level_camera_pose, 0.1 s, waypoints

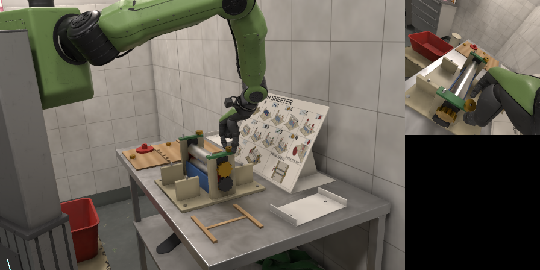R 59 363 1085, -7 100 -3, -45 0 90, 21, tips 14 21 124, 16 70 126, 7 44 69, -10 42 61. Base. Camera 533, -2 28 96, 100 6 0
R515591521493600497455500590021t500500500i500500500m500500500r500500500 B500500500

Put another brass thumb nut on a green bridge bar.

R515590521494600497456500590021m499500504r500499504
